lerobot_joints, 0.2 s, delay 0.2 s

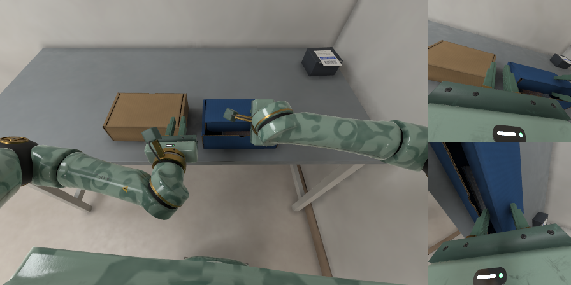R joints 72 30 -88 114 54 -98 22, 527 -82 109, 68 5 -73, 73 7 68, 46. L joints 60 35 -100 130 14 -131 145, 460 129 161, 98 9 -17, 10 -99 3, 16. Torso joints 320. Base. Camera 144 6 544, 56 5 -83, 9 -100 0
{"right_j1.pos": 72.3, "right_j2.pos": 30.4, "right_j3.pos": -87.6, "right_j4.pos": 113.8, "right_j5.pos": 53.6, "right_j6.pos": -98.4, "right_j7.pos": 21.6, "right_grip.pos": 42, "left_j1.pos": 60.0, "left_j2.pos": 34.8, "left_j3.pos": -100.0, "left_j4.pos": 130.2, "left_j5.pos": 14.1, "left_j6.pos": -131.0, "left_j7.pos": 144.6, "left_grip.pos": 15, "t1.pos": 319.7, "forward.pos": 0.0, "left.pos": 0.0, "turn_left.pos": 0.0}

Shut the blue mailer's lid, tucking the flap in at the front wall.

{"right_j1.pos": 75.4, "right_j2.pos": 29.5, "right_j3.pos": -85.2, "right_j4.pos": 110.6, "right_j5.pos": 68.2, "right_j6.pos": -100.1, "right_j7.pos": 17.6, "right_grip.pos": 47, "left_j1.pos": 60.0, "left_j2.pos": 34.8, "left_j3.pos": -100.0, "left_j4.pos": 130.2, "left_j5.pos": 14.1, "left_j6.pos": -130.9, "left_j7.pos": 144.6, "left_grip.pos": 15, "t1.pos": 319.6, "forward.pos": 0.0, "left.pos": 0.1, "turn_left.pos": 0.0}
